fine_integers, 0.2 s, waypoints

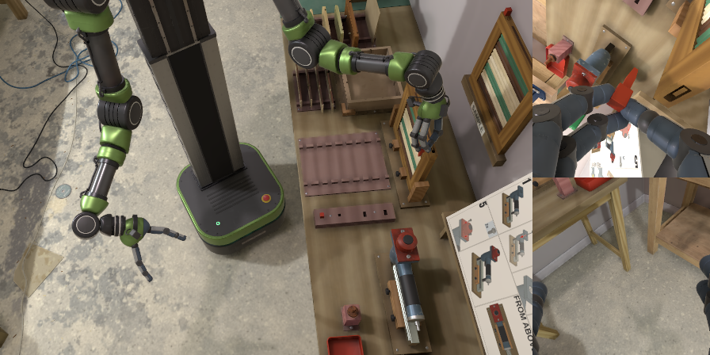R 516 -347 186, 74 37 -56, 41 -91 -6, 126, tips 0 -75 146, 12 74 147, -12 74 147. L 651 448 321, 46 -36 -81, 6 92 -38, 0, tips 0 8 144, 12 -14 147, -12 0 144. Base. Camera 1074 -216 1395, -46 18 -87, 48 88 -7
51585,-34725,18637,-25314,-5005,-13184,12610,0,-7483,14560,1152,7362,14674,-1151,7362,14674,65116,44843,32133,-507,26019,-5303,0,0,822,14375,1152,-1367,14737,-1151,22,14380,0,0,0

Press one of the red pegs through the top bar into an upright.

51587,-34740,18626,-25313,-5005,-13195,12610,0,-7483,14560,1151,7361,14675,-1152,7361,14675,66021,48228,33900,-563,26031,-5452,0,0,-787,13530,1151,1027,13548,-1152,185,14297,-1,-9,-1
